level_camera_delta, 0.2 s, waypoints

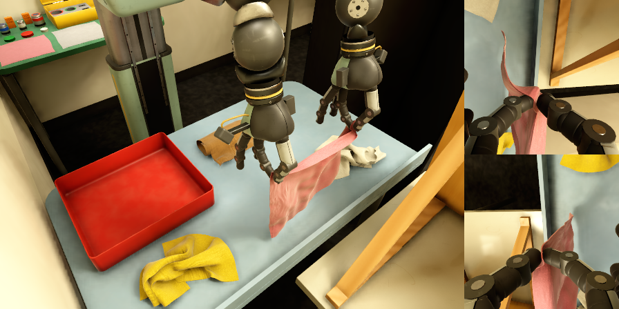R 70 436 389, 16 96 -22, -57 27 77, 0, tips 0 -9 144, 23 77 145, 0 8 146, -23 78 145. L 255 431 524, 17 96 -22, 58 -28 -77, 0, tips 0 4 145, 23 -77 145, 0 -11 149, -23 -78 145. Base. Camera 714, -1 70 71, 100 2 0

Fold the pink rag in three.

R500500500500500500501t500509496i500501500m500487494r500500500 L500500500t500490495i500500500m500520490r500500500 B500500500
